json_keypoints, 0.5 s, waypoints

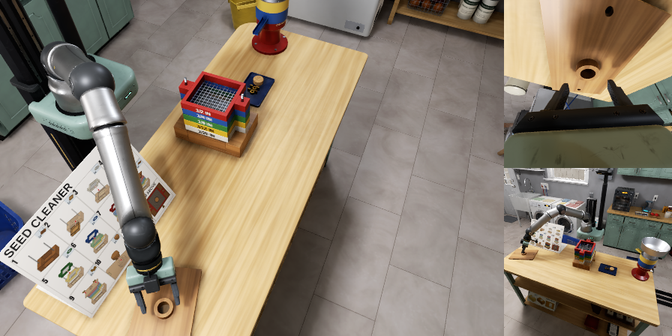R 645 -467 66, 31 -39 -86, 77 63 -1, 74. Base. Camera 955 -620 1052, -23 53 -82, 91 41 1
{"arm": {"points": [607.6, -419.9, 169.5, 609.1, -496.8, 66.1, 681.7, -437.5, 65.5]}, "base": [0.0, 0.0, 0.000]}

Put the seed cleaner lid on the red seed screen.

{"arm": {"points": [607.5, -419.1, 134.4, 609.7, -495.6, 30.8, 682.3, -436.3, 31.0]}}
